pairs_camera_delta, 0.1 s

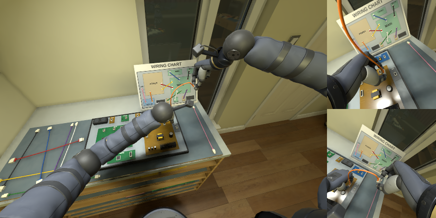R 137 -102 531, -14 72 68, -19 -70 69, 5, tips 15 33 124, 16 61 125, 6 44 65, -10 42 58, -22 41 52. L 41 53 637, 27 62 74, 22 71 -67, 4, tips 15 -33 124, 16 -60 125, 7 -44 66, -10 -40 59, -21 -40 53. Base. Camera 626, 0 -70 -71

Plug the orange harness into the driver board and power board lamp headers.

R: position x=-3 y=+11 z=+54 rotation rx=-1.0 ry=-5.4 rz=+5.3 grip=-5 thumb thumb_x=+1 thumb_y=+8 thumb_z=-2 index index_x=+1 index_y=-8 index_z=-2 middle middle_x=+0 middle_y=+1 middle_z=+0 ring ring_x=+0 ring_y=+1 ring_z=-1 little little_x=+1 little_y=+0 little_z=+1 | L: position x=-14 y=-11 z=+24 rotation rx=-0.5 ry=+0.0 rz=+0.0 grip=-4 thumb thumb_x=+1 thumb_y=-9 thumb_z=-3 index index_x=+1 index_y=+10 index_z=-3 middle middle_x=+0 middle_y=+0 middle_z=-3 ring ring_x=+0 ring_y=-1 ring_z=-2 little little_x=+0 little_y=-1 little_z=-2 | base forward=+0 left=+0 turn_left=+0.0
